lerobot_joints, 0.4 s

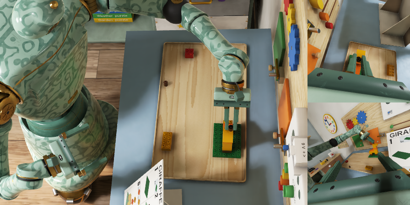R joints 18 30 20 142 -106 77 -38, 442 -178 979, 48 88 -7, 86 -48 -17, 110. L joints 103 24 -79 53 -96 75 -62, 749 115 886, 28 -56 -78, -90 -44 -1, 14. Torso joints 166. Base. Camera 1046 -554 2356, -33 37 -87, 84 53 -10
{"right_j1.pos": 17.6, "right_j2.pos": 30.5, "right_j3.pos": 19.7, "right_j4.pos": 142.0, "right_j5.pos": -106.1, "right_j6.pos": 77.5, "right_j7.pos": -38.4, "right_grip.pos": 100, "left_j1.pos": 103.3, "left_j2.pos": 23.8, "left_j3.pos": -79.0, "left_j4.pos": 52.5, "left_j5.pos": -95.8, "left_j6.pos": 75.2, "left_j7.pos": -61.8, "left_grip.pos": 13, "t1.pos": 165.9, "forward.pos": 0.0, "left.pos": 0.0, "turn_left.pos": 0.0}

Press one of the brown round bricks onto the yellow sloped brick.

{"right_j1.pos": 17.7, "right_j2.pos": 30.5, "right_j3.pos": 19.8, "right_j4.pos": 142.1, "right_j5.pos": -106.1, "right_j6.pos": 77.5, "right_j7.pos": -38.3, "right_grip.pos": 100, "left_j1.pos": 104.0, "left_j2.pos": 23.2, "left_j3.pos": -79.2, "left_j4.pos": 50.8, "left_j5.pos": -95.6, "left_j6.pos": 76.3, "left_j7.pos": -63.1, "left_grip.pos": 0, "t1.pos": 165.6, "forward.pos": 0.0, "left.pos": 0.0, "turn_left.pos": 0.0}
